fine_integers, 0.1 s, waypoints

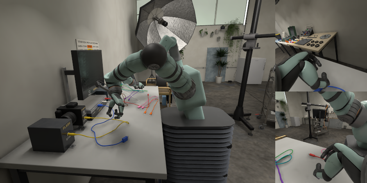R 396 -293 86, 2 -67 -74, -100 -3 0, 10, tips 14 24 91, 14 55 91, 5 37 62. L 447 411 138, 28 41 -87, 82 -57 -1, 13, tips 14 -22 90, 14 -57 92, 5 -37 62. Base. Camera 274 982 423, 10 -96 -27, -99 -10 -2
39603,-29269,8551,18239,-17594,7044,956,1406,2382,9052,1449,5519,9141,540,3676,6198,44707,41113,13771,-25036,-13076,-6573,1250,1422,-2162,9049,1424,-5676,9157,527,-3668,6221,0,0,0

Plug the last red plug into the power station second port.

39246,-29357,8724,18302,-17623,7088,929,1353,2479,8986,1451,5484,9145,539,3684,6215,44315,41020,14038,-25115,-13026,-6699,1319,1413,-2090,9027,1394,-5655,9153,525,-3688,6244,-1545,-351,1
